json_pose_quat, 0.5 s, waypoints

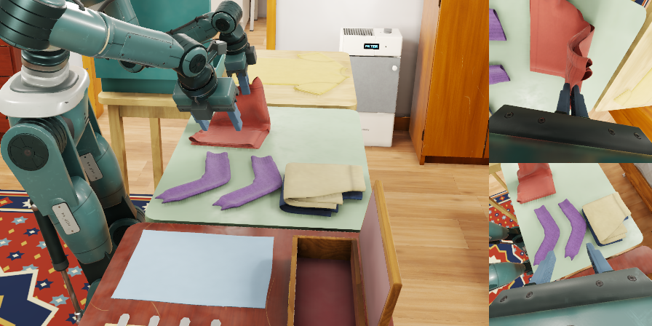R 357 -237 934, 28 51 -81, 94 -33 12, 59. L 422 152 874, 22 26 -94, 14 95 30, 5. Base. Camera 360 -1423 1414, 3 90 -43, 100 -4 0
{"right": {"position": [0.357, -0.237, 0.934], "rotation": [0.128, -0.768, -0.562, -0.278], "gripper": 0.059}, "left": {"position": [0.422, 0.152, 0.874], "rotation": [0.101, 0.084, 0.981, 0.143], "gripper": 0.005}, "base": [0.000, 0.000, 0.000]}

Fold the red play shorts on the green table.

{"left": {"position": [0.416, 0.108, 0.848], "rotation": [0.096, 0.086, 0.971, 0.202], "gripper": 0.004}}
